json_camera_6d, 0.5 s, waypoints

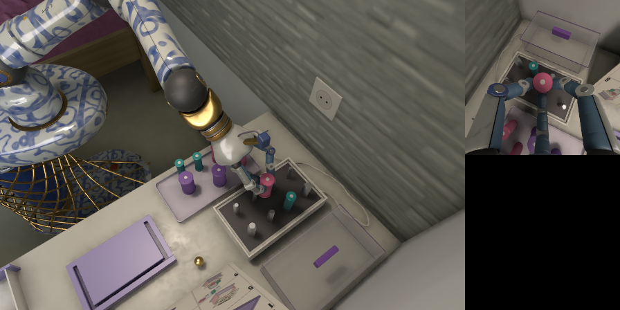R 63 53 651, 58 66 48, -75 66 -1, 24, tips 0 -22 146, 19 12 146, -14 8 144. Base. Camera 749, 0 -52 -85
{"arm": {"position": [0.063, 0.053, 0.651], "rotation": [0.326, 0.349, -0.878, -0.747, 0.664, -0.014], "gripper": 0.024, "thumb": [0.000, -0.022, 0.146], "index": [0.019, 0.012, 0.146], "middle": [-0.014, 0.008, 0.144]}, "base": [0.000, 0.000, 0.000]}

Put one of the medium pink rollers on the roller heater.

{"arm": {"position": [0.079, 0.092, 0.643], "rotation": [0.278, 0.366, -0.888, -0.774, 0.633, 0.019], "gripper": 0.025, "thumb": [0.000, -0.021, 0.145], "index": [0.018, 0.009, 0.145], "middle": [-0.017, 0.010, 0.146]}, "base": [0.000, 0.000, 0.000]}
